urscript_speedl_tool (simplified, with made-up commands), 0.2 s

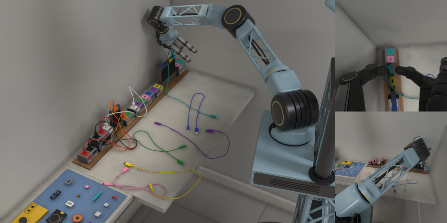R 8 1289 2212, 27 88 39, 79 2 -61, 18, tips 0 -21 157, 30 124 157, 0 20 160, -30 125 157. Base. Camera 2290, -1 61 79, 100 2 0

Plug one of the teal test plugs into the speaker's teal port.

speedl(in_tool([-0.007, 0.002, 0.061, 0.00, 0.00, 0.00]), a=5)
rq_move(223)
set_thumb([0.000, -0.005, 0.003])
set_index([0.000, 0.000, 0.000])
set_middle([0.000, 0.000, 0.000])
set_ring([0.000, 0.000, 0.000])
set_base([0.000, 0.000, 0.00])
